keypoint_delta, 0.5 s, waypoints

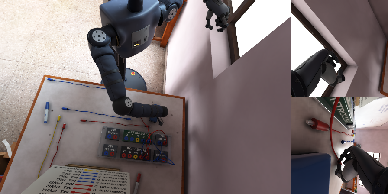R 96 1043 306, -33 74 59, -87 -1 -49, 1, tips 18 35 105, 19 60 107, 6 43 70, -9 40 63, -21 40 56. L 411 507 546, 31 87 -39, -54 50 67, 12, tips 17 -28 106, 17 -66 108, 6 -43 74, -10 -40 66, -21 -39 60. Base. Camera 1044, 15 92 36, 99 -16 0

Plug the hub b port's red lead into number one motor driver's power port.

R504435494505519475514519478t500507497i501491496m500500495r499501495l500501496 L500500499503498497498503503t499500499i500500500m500500500r500500500l501500500 B500500500
